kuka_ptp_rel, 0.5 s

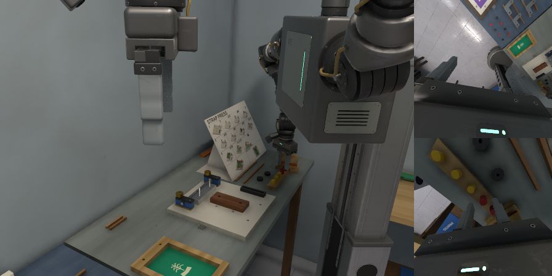R joints 0 83 -109 116 22 -32 -129, -4 -489 64, 0 0 -100, 48 -88 0, 41. L joints -15 139 16 104 -69 44 127, 427 477 587, 0 0 -100, 0 -100 0, 110. Torso joints 929. Base. Camera 381 856 703, -3 -93 -36, -100 2 2

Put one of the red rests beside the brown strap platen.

R: PTP_REL {A1 0.06, A2 -3.58, A3 0.67, A4 -4.76, A5 -1.29, A6 0.78, A7 2.03}
